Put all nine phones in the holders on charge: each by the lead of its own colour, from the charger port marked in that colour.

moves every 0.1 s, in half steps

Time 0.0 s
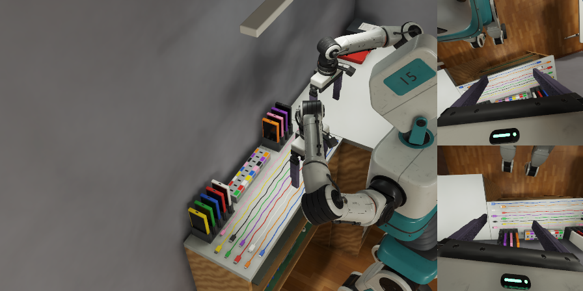C547 R559818582500600500431500428128e630763605 L535812502500600500431500428128e533753427

R500500500500500500460 L500500500500500500460
R505502504500508500460 L500500500500500500460
R514504513500520500460 L500500500500500500460
R523506522500534500460
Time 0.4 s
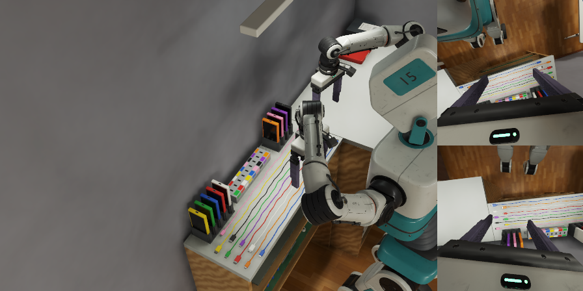C547 R561819584500600500424500435089e631763606 L535812502500600500431500428116e533753427

R533508529500548500460
R538510533500554500460 L500500500500500500460
R539510534500558500460e547494513 L500500500500500500460
R539510534498558499463e548494511 L500500500500500500460
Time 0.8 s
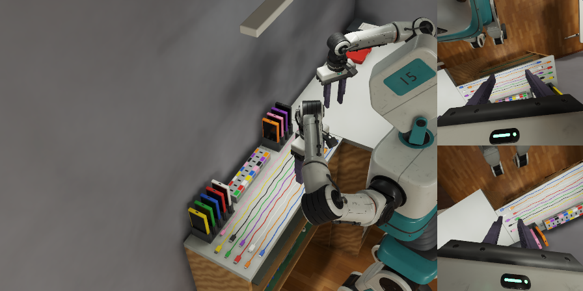C547 R569821591500600500404500472032e641762609 L535812502500600500431500428074e533753427

R539510534497558501500e549498514 L500500500500500500460
R539512536496558503500e552502516 L500500500500500500460
R539512536494558504500 L500500500500500500472
R536514532488556508500 L500500500
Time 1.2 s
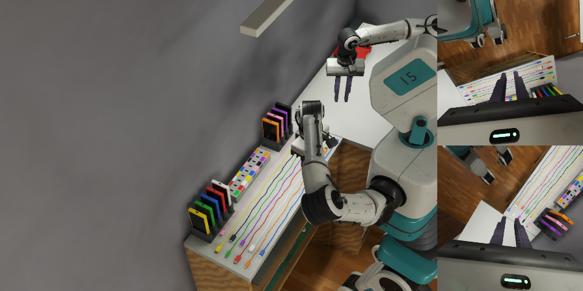C547 R577823598497600497401497510024e652763613 L535812502500600500431500428021e533753427

R534514531483554512500
R533514529480552515500
R531516528479552517500
R529516527478550519500e590542511
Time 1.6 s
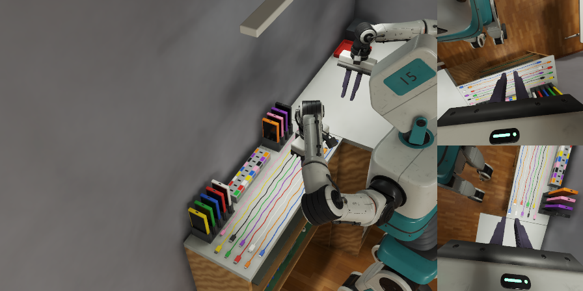C547 R584827604483598487413491549024e670771617 L535812502500600500431500428020e533753427

R531516528478550519500e593546504
R531516528478550519500e590554500
R529516527478550519500e588562495
R528516524478548519500e583564488
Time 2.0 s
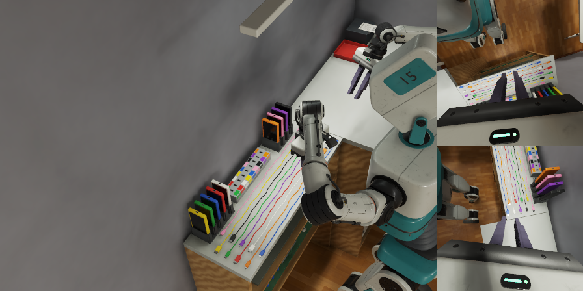C547 R591831610460590481443492582024e690782617 L535812502500600500431500428020e533753427

R528516524479546517500e576566483
R523512522482536514500e559552481
R515510516489526510500e540540485
R507504508495514506500
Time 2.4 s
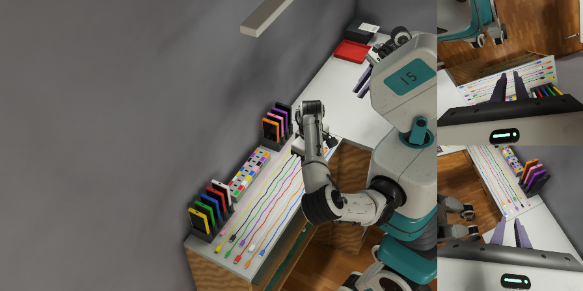C547 R596833614447583483466497594024e703794613 L535812502500600500431500428020e533753427

R504502502497506501500
hold
hold
hold
hold
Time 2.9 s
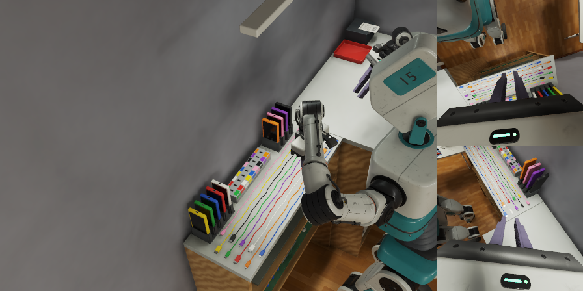C547 R596833614447583483467498594024e704795613 L535812502500600500431500428020e533753427

L496500505501500503500
L482500514507500510500
L467498524512502517500e509494495
L448494535517504525500e516492494
